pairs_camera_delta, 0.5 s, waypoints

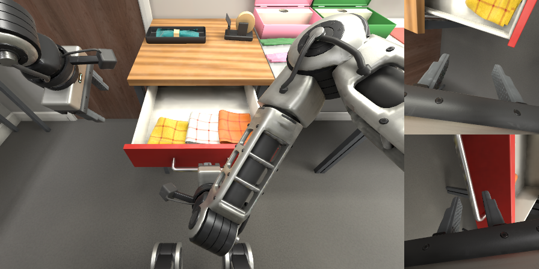R 15 105 478, -1 -17 98, -1 -98 -17, 34. L -238 -75 416, 0 22 98, 1 98 -22, 70. Base. Head 0 52. Camera 1172, 0 -62 -79

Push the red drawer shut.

R: position x=+0 y=-6 z=+29 rotation rx=+0.0 ry=+0.2 rz=+0.3 | L: position x=+0 y=+0 z=+0 | base forward=+0 left=+0 turn_left=+0.0
